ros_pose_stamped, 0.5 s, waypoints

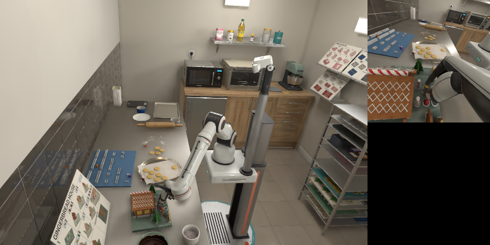R 513 346 44, 40 -9 -91, -22 -97 0, 1, tips 22 49 177, 22 82 179, 9 62 96, -14 59 85, -30 57 77. Base. Camera 558 1387 1100, -12 -88 -46, -99 11 6
pose: {position: {x: 0.5133, y: 0.3462, z: 0.0442}, orientation: {x: 0.972, y: -0.110, z: 0.206, w: 0.025}}
gripper: {position: 0.0014}
thumb: {thumb_x: 0.0220, thumb_y: 0.0492, thumb_z: 0.1771}
index: {index_x: 0.0224, index_y: 0.0817, index_z: 0.1786}
middle: {middle_x: 0.0094, middle_y: 0.0620, middle_z: 0.0958}
ring: {ring_x: -0.0141, ring_y: 0.0588, ring_z: 0.0849}
little: {little_x: -0.0304, little_y: 0.0571, little_z: 0.0772}
base: {forward: 0.0000, left: 0.0000, turn_left: 0.000}

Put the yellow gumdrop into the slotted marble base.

pose: {position: {x: 0.5130, y: 0.3456, z: 0.0368}, orientation: {x: 0.972, y: -0.110, z: 0.206, w: 0.025}}
gripper: {position: 0.0000}
thumb: {thumb_x: 0.0228, thumb_y: 0.0543, thumb_z: 0.1757}
index: {index_x: 0.0229, index_y: 0.0765, index_z: 0.1772}
middle: {middle_x: 0.0093, middle_y: 0.0623, middle_z: 0.0954}
ring: {ring_x: -0.0141, ring_y: 0.0589, ring_z: 0.0848}
little: {little_x: -0.0298, little_y: 0.0571, little_z: 0.0774}
base: {forward: 0.0000, left: 0.0002, turn_left: 0.000}
